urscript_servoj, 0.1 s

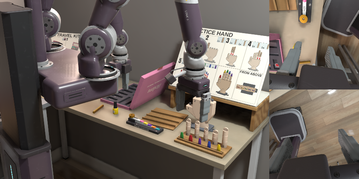R joints 41 22 21 122 0 15 -41, 284 -385 1012, 0 0 -100, 0 -100 0, 94. L joints -27 9 60 98 0 14 -53, 312 60 953, 0 0 -100, -99 -17 0, 50. Torso joints 825. Base. Camera -478 -1083 1494, 56 74 -37, 80 -61 -1
servoj([0.7193, 0.3786, 0.3699, 2.1293, 0.0005, 0.2650, -0.7199]) # right
rq_move(0) # right
servoj([-0.4735, 0.1497, 1.0420, 1.7079, -0.0071, 0.2467, -0.9219]) # left
rq_move(118) # left
set_torso([0.825])
set_base([0.000, 0.000, 0.0000])

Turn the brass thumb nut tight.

halt
